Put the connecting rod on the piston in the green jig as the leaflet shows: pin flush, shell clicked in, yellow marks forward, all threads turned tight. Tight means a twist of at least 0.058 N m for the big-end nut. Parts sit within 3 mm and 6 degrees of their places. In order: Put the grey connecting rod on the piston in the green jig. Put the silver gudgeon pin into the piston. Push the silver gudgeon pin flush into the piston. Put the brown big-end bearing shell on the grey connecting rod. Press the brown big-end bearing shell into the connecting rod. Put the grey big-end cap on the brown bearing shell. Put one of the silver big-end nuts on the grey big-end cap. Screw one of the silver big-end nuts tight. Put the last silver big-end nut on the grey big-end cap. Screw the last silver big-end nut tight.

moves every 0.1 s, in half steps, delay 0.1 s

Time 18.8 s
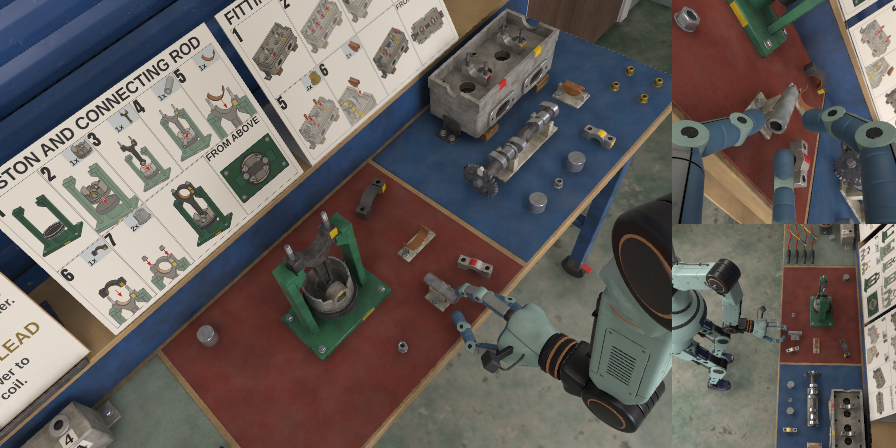C557 R518706339433531568551452572035t500474646i522513646m478513646e554601299

R484512518
R489508512498502499500
R494504505
R499502502500500500500
hold
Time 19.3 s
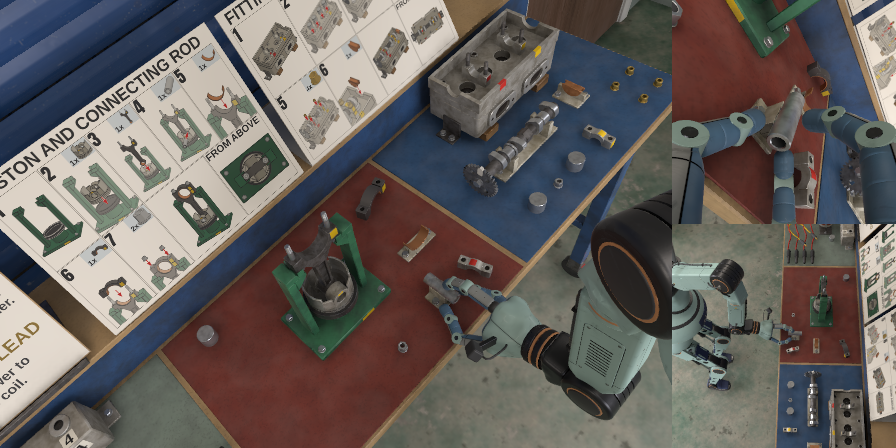C557 R515709343434531568551453572035t500474646i522513646m478513646e552602300

hold
Rt500505500i497498500m504498500
hold
Rm504498500
Rt500505500i497498500m504498500
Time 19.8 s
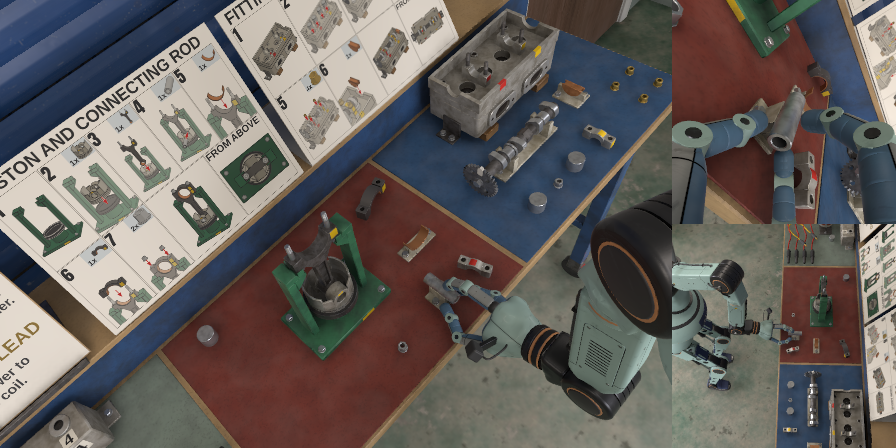C557 R515709343433531568551453572029t500478646i520511646m480511646e552602300

Ri497498500m504498500
Rt500504500i497498500m504498500
Rt500499500i497498500m504498500
Rt500499500i497498500m504498500
Ri496498500m504497500
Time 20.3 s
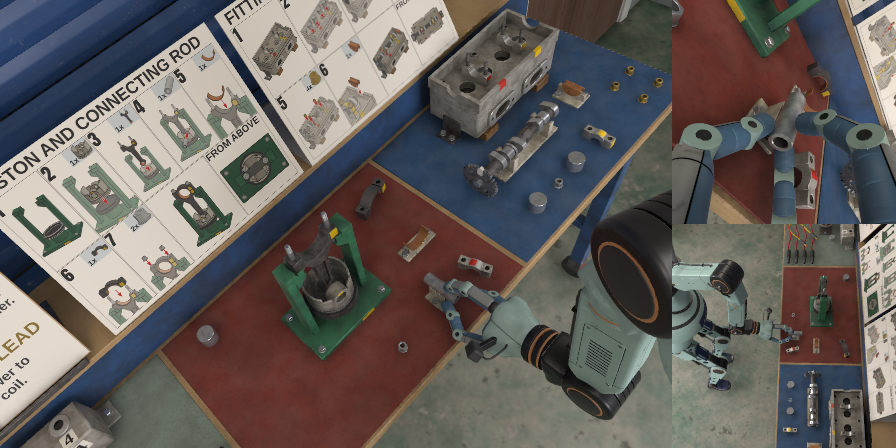C557 R515709343433531568551453572020t500481647i516509646m486509647e552602300

Ri499500500m504497500
Rt500505498i494497497m506496497
Rt500515493i482490489m518490488
Rt500519490i477487485m523487483
hold
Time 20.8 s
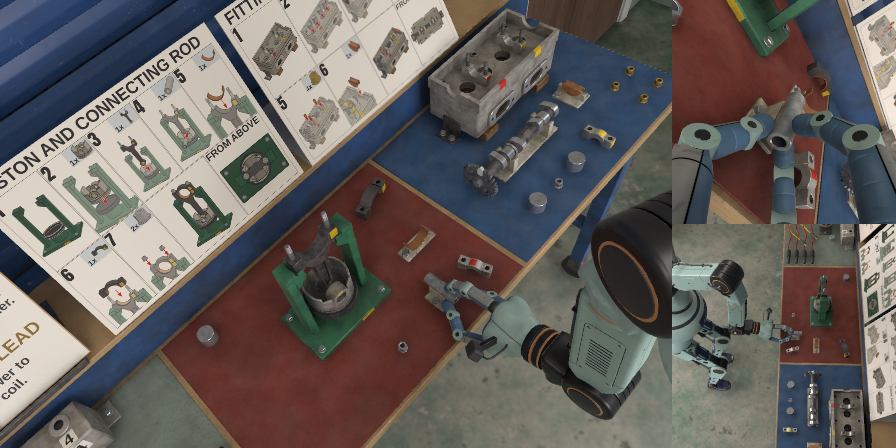C557 R515709343433531568551453572014t500483646i514508645m489506646e552602300

Rt500517491m520488485
Rm520488486
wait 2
R498486499
R494472495t500518491m521487485
R472462484502500501500
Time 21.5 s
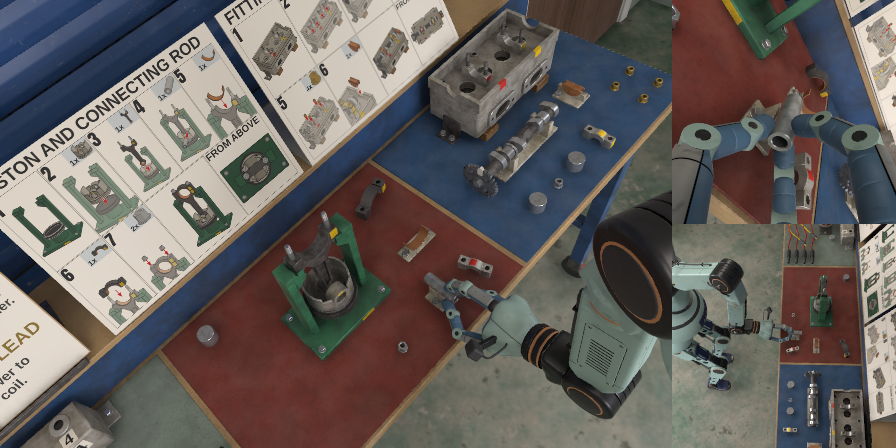C557 R514706343433531568551453572014t500483646i514508645m489506646e552600298

R449458471505500504500
R425468463506502505500t500520489i475486483m524486482
R409478459507502508500t500523487i472485479m526484479
R404484455507502508500t500524486i471484478m528484478
R407486457505500506500m528484477
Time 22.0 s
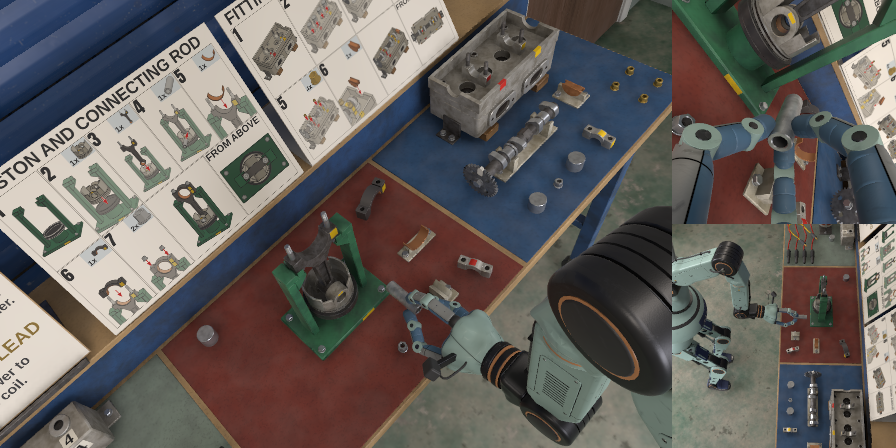C557 R494698333433525570554452569013t500484645i513508645m489506645e536596286

R427490465505500506500
R452494477i471483478
R476496489
R492498497502500501500
hold
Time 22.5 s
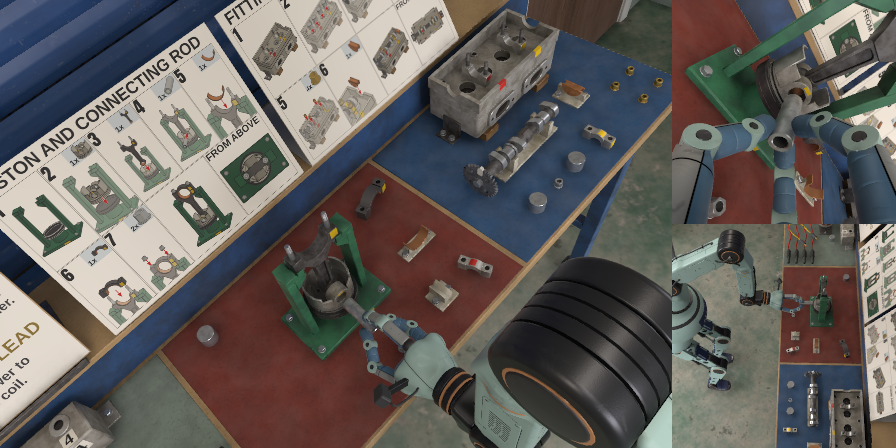C557 R482697328433521571556451567013t500484645i513508645m490507645e528597280

hold
R499498504500498500500
R497498508500496500500
R494496511501496498500
R493496512500496497500
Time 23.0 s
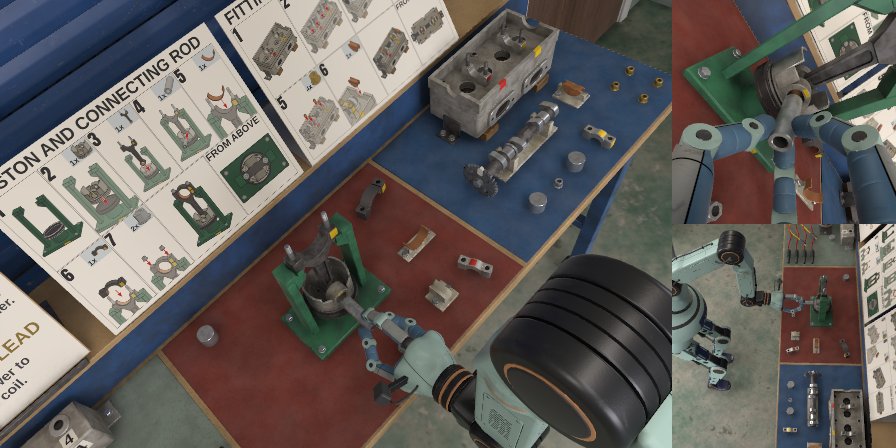C557 R481696329431521570554451568013t500484645i513508645m490507645e529596280

R492498511
R492498511500498500500
R492500507
R495500504m527483478
R498500503
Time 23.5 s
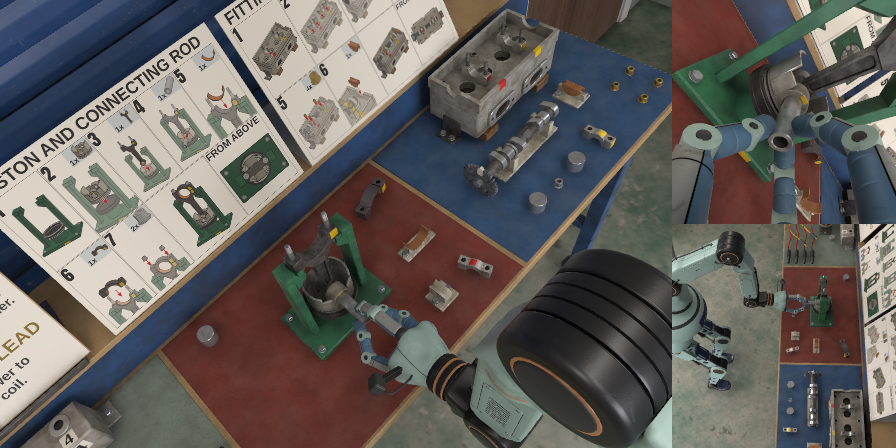C557 R479696331430521568553451569013t500484645i513508645m490506645e530596281

hold
hold
hold
R496500502
R494500505
R490498510
